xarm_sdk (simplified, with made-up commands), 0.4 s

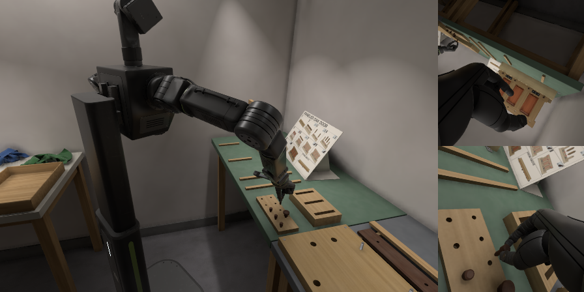R 401 -443 73, 2 -3 -100, 100 9 1, 1, tips 13 31 104, 14 51 105, 6 38 53, -8 35 47, -18 35 43. L 387 444 157, 100 -2 -1, 2 91 42, 22, tips 12 -16 105, 12 -63 105, 6 -36 62, -8 -33 56, -18 -33 50. Base. Camera -324 -833 640, 63 67 -39, 72 -69 0
right.set_servo_cartesian([400.8, -443.2, 72.8, 179.2, 1.9, 95.2])
right.set_gripper_position(11)
right.move_thumb(12.8, 30.9, 104.2)
right.move_index(14.0, 51.3, 105.4)
right.move_middle(5.6, 37.9, 52.7)
right.move_ring(-8.1, 35.0, 47.1)
right.move_little(-18.1, 34.6, 42.6)
left.set_servo_cartesian([387.2, 443.6, 157.4, 90.9, 65.3, 89.6])
left.set_gripper_position(228)
left.move_thumb(12.1, -15.7, 104.8)
left.move_index(12.3, -63.3, 105.2)
left.move_middle(5.6, -36.4, 62.2)
left.move_ring(-7.9, -33.5, 55.7)
left.move_little(-17.8, -32.8, 50.3)
base.move(0.0, 0.0, 0.0)

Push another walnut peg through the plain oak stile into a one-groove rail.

right.set_servo_cartesian([458.7, -378.7, 115.0, 169.5, 15.6, 98.9])
right.set_gripper_position(0)
right.move_thumb(13.8, 42.7, 100.2)
right.move_index(15.4, 39.5, 101.4)
right.move_middle(5.6, 37.4, 53.3)
right.move_ring(-8.2, 34.6, 47.4)
right.move_little(-18.0, 35.1, 42.7)
left.set_servo_cartesian([387.5, 443.8, 157.2, 91.0, 65.4, 89.6])
left.set_gripper_position(230)
left.move_index(12.2, -63.5, 105.2)
left.move_middle(5.6, -36.6, 61.7)
left.move_ring(-7.9, -33.5, 55.3)
left.move_little(-17.7, -32.9, 50.3)
base.move(0.1, -0.1, 0.0)
